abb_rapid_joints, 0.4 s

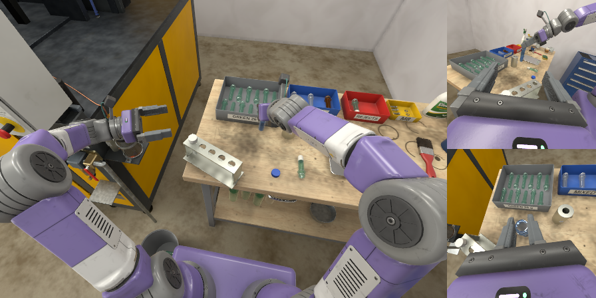R joints -29 21 -10 102 134 -18 36, 580 -33 248, 73 22 -65, 29 -96 0, 26. L joints 38 17 0 102 66 87 51, 447 272 272, 44 -89 -7, -90 -44 0, 94. Torso joints 218. Camera 41 14 748, 57 10 -81, 18 -98 0
T_ROB_R: MoveAbsJ [-29.2,21.4,-9.5,102.2,133.7,-18.3,35.7], vmax, fine, tool0;
T_ROB_R: g_MoveTo 26.4;
T_ROB_L: MoveAbsJ [38.1,16.5,0.3,102.0,66.4,87.4,50.9], vmax, fine, tool0;
T_ROB_L: g_MoveTo 94.0;
Set_torso [218.3];

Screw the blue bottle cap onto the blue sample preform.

T_ROB_R: MoveAbsJ [-38.9,18.4,-9.5,111.0,127.3,-16.4,43.6], vmax, fine, tool0;
T_ROB_R: g_MoveTo 0.3;
T_ROB_L: MoveAbsJ [37.0,17.6,0.8,103.3,64.4,86.7,49.0], vmax, fine, tool0;
